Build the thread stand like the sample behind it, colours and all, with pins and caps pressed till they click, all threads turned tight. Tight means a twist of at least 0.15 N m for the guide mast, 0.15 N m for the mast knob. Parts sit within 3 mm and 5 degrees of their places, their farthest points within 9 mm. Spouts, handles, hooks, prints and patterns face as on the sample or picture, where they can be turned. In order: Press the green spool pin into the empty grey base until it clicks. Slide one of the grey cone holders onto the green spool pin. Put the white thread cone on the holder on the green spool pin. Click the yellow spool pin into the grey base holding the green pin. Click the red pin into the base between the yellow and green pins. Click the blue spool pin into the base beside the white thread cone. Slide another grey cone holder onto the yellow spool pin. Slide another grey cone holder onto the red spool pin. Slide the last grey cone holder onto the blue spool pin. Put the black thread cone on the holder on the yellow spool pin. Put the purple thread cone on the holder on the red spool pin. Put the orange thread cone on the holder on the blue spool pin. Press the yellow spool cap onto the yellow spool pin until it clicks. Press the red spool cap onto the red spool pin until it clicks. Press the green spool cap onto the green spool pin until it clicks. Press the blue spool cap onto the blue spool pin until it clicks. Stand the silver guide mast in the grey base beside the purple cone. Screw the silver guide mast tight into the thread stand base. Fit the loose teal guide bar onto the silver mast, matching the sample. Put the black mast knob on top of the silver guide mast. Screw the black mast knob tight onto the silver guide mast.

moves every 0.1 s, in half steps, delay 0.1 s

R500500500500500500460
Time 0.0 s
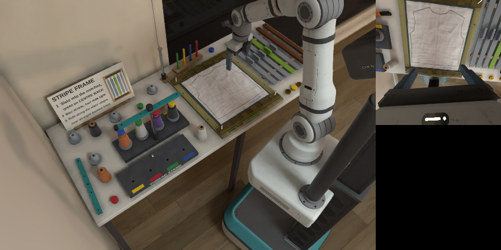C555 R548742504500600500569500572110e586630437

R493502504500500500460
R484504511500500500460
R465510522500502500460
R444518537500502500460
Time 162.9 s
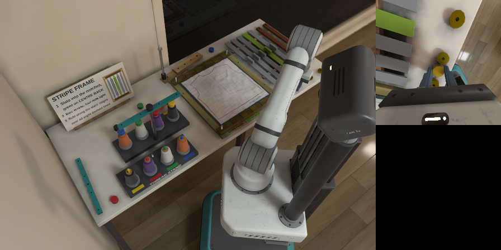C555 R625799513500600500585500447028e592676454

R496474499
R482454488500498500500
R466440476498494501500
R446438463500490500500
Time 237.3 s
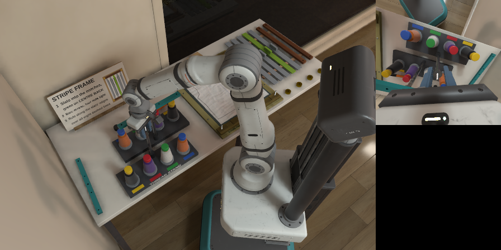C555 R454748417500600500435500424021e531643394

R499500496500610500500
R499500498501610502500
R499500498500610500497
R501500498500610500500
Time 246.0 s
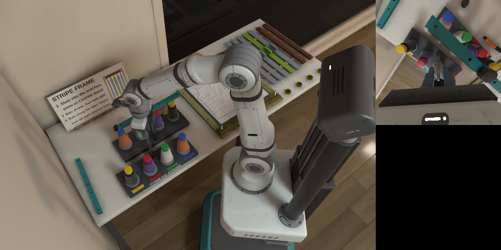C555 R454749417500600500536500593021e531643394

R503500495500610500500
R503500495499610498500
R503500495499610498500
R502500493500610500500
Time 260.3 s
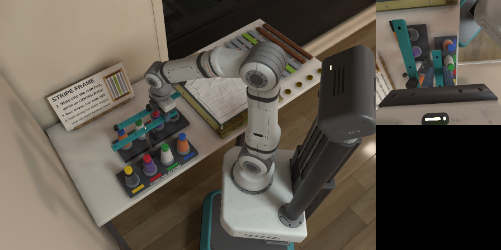C555 R472743430500600500559500419029e545640392

R500492500500500500503
R500480500
R496464501500500500523
R490448501500498500500
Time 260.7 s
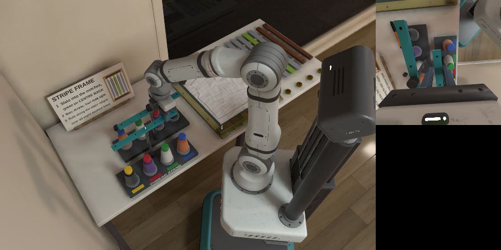C555 R472740430500600500559500419030e546640391

R468444503500492500500
R440454507500484500500
R413474516500476500500
R398490522500472500500
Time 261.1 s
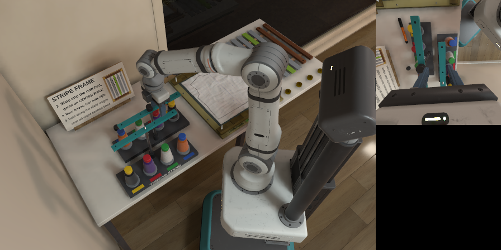C555 R463729432500600500566500425048e540641394

R395506527500472500500
R399524533500472500500
R406542537500472500500
R416558540501474502500
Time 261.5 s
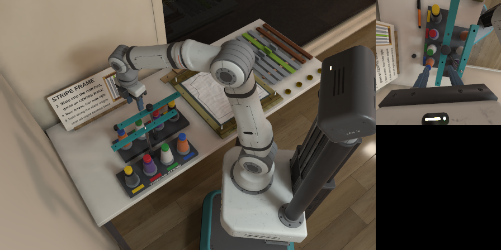C555 R440732438501600500580500441048e519648403

R424570540501476502500
R432578540501478502500
R441586540501482502500
R448592537501484502500
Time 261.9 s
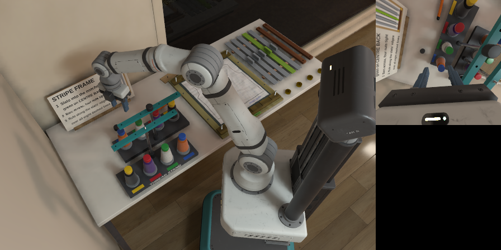C555 R424748447500600500590500456048e502659411

R454594536500484500500
R460598534500486500500
R466600533501488502500
R472602527501490502500
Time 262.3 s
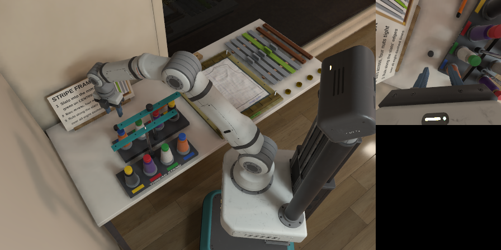C555 R415766453501600500594499465048e491669417

R480594518501492502500
R487582512
R493560506
R499538502
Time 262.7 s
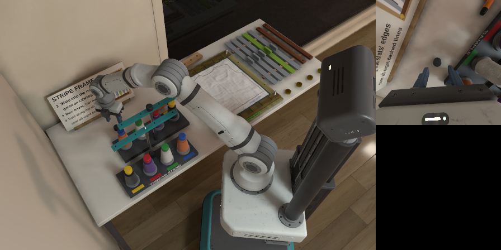C555 R410788458500600500596500471048e481683423

R502520499
hold
hold
R500498500
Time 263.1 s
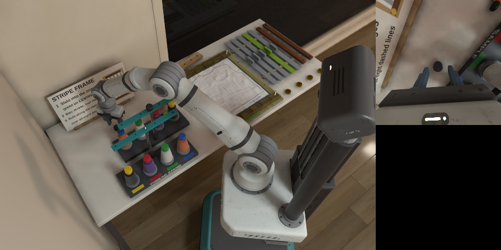C555 R410792458500600500596500471048e481684423

hold
hold
R500512500
R498524499
R498526499
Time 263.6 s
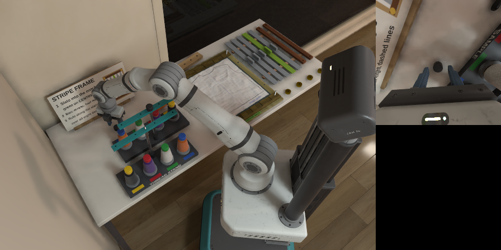C555 R410795458500600500596500471048e480685424

R498522501
R500512500
hold
hold
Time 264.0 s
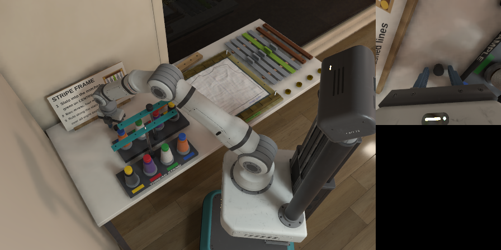C555 R409798458500600500596500471048e479687424

R500498500500498500460
R500500500500498500460
R502500499500500500460
R502500499500500500460
R500498500500500500467
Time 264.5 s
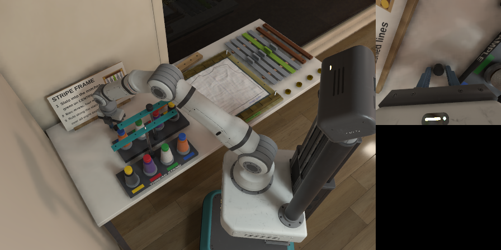C555 R410798458500600500596500471028e479687424

hold
hold
R500492500
R502480499
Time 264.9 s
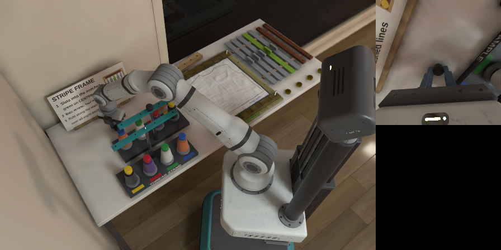C555 R409797458500600500596500471026e479686424

R512466497500494500500
R523452492500488500500
R533432484500482500500
R540414480499478498500
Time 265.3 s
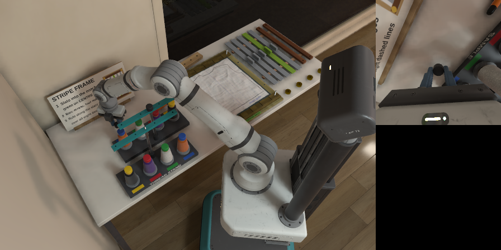C555 R414787456500600500598501479026e485678421

R543402477499476498500
R543400475500474500500
R542400474500474500500
R542402474499474498500
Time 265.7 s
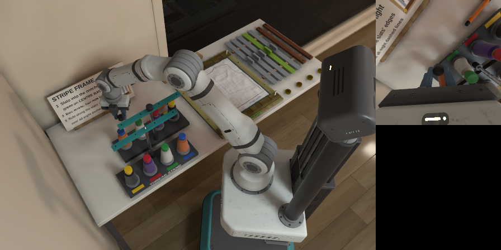C555 R423765451499600501600501498026e498663415

R542404472499474498500
R543404467498472499500
R545408462498468499500
R547416460500466500500
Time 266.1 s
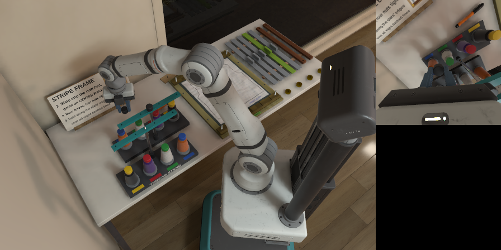C555 R433744444500600500598500521026e511652407

R547432453500464500500
R548448449499464498500
R545468446499464498500
R543484446500464500500
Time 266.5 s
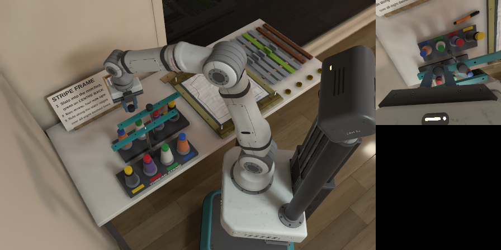C555 R443733433500600500589500546026e525645399

R537494448500466500500
R532500451499468498500
R524506460498476499500
R515506473498484501500
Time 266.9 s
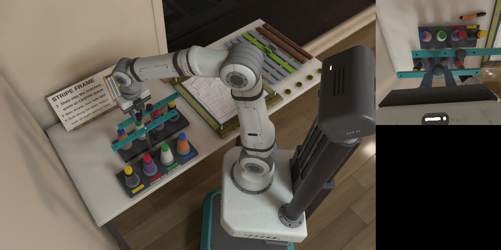C555 R450733422500600500576500565026e533642394

R508510485500492500500
R503514495
R500510500
R500504500
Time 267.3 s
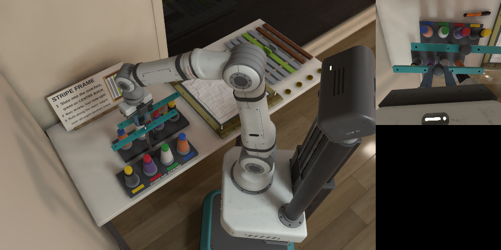C555 R451735420500600500573500568026e534642394

hold
hold
hold
R502500499
R503500497
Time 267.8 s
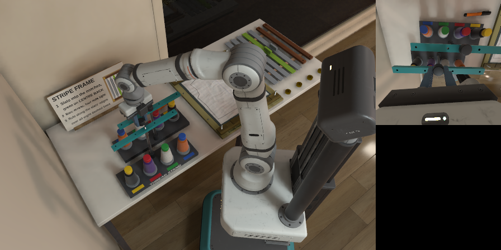C555 R451735420500600500573500568026e534642394

R505500495
R507502494
R509502493
R509500493
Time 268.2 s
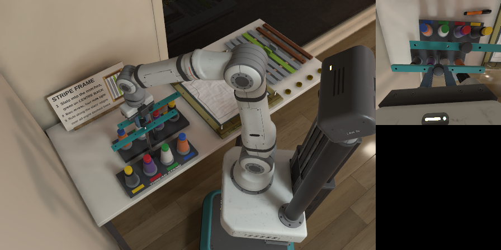C555 R453736419500600500573500568026e535642393

R507500494
R506502492
R507504494
R505506496
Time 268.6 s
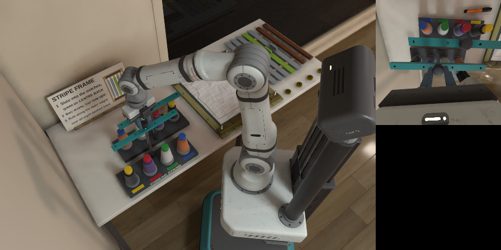C555 R454736417500600500573500568026e536642393

R501508498
R499510498
R500510500
R500510500
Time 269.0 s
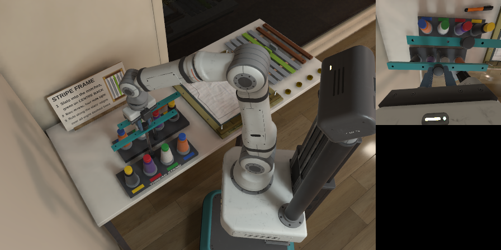C555 R454738417500600500573500568026e536642393

R500510500
R500500500
hold
hold
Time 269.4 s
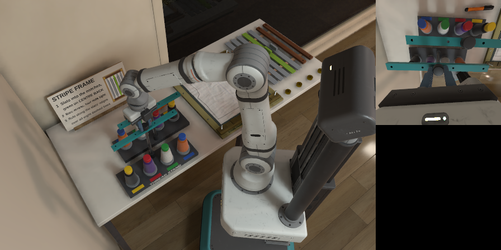C555 R454738417500600500573500568026e536642393

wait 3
R500502500500498500500
hold
hold
R500504500500544500507
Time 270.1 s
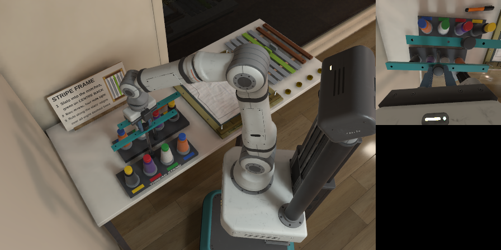C555 R454738417500600500573500569026e536642393

R500504500500588500500
R500504500500604500500
R500504500500606500500
R501504502500606500500
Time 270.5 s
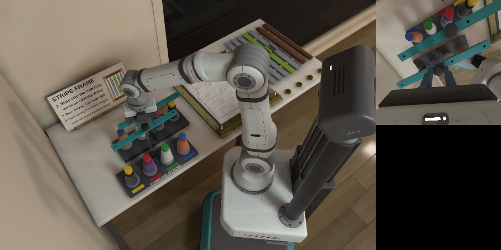C555 R454738417500600500599500514027e536642393

R501504502500606500500
R500504500502606499500
R500504500502606499500
R501504502500608500500
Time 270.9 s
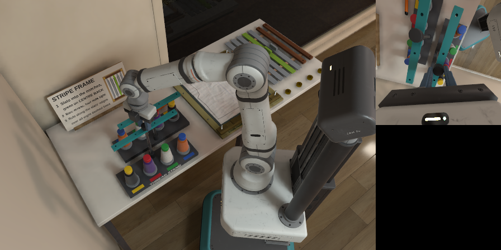C555 R454738417500600500574500432027e536642393

R501504502500608500500
R502504499502606499500
R502504499502598499510
R502504499500564500507
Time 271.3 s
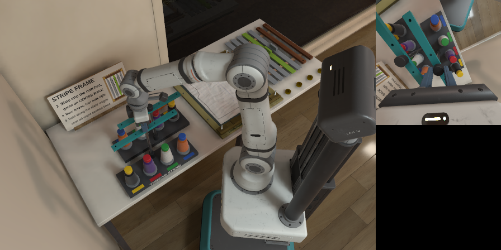C555 R454739417500600500505500400027e536642393

R502504499500518500500
R500502500500460500500
R500498500500414500500
R500498500500394500500
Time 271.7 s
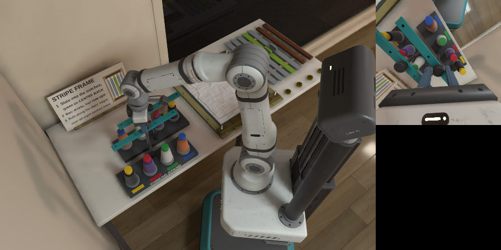C555 R454739417500600500527500404034e536642393

R500500500500390500500
R500500500500390500500
R500500500500390500500
R500500500500390500500
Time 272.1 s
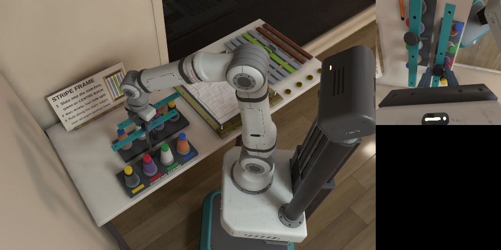C555 R454739417500600500589500455034e536642393

R500500500499390498500
R500500500499390498500
R500500500498392501500
R501498502498392501500
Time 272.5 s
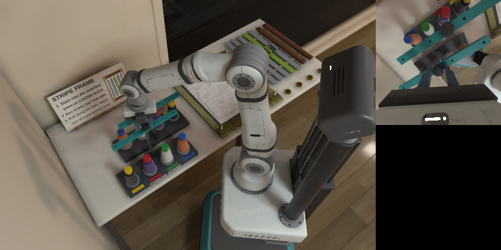C555 R454739417500600500594500535034e535642393

R501498502500390500500
R500500500500390500500
R499500498500390500500
R500500500500390500500
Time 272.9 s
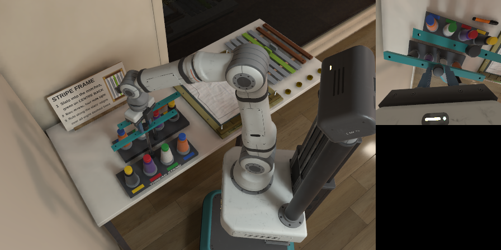C555 R454739417500600500537500593034e536642393

R500500500500390500500
R500500500500390500500
R500500500500390500500
R502500499500392500500
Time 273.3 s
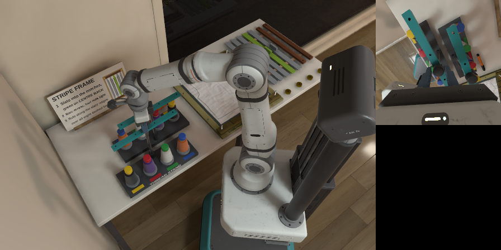C555 R454739417500600500466500594034e536642393

R502500499499392498500
R500500500499390498500
R498500501498390501500
R500500500498390501500
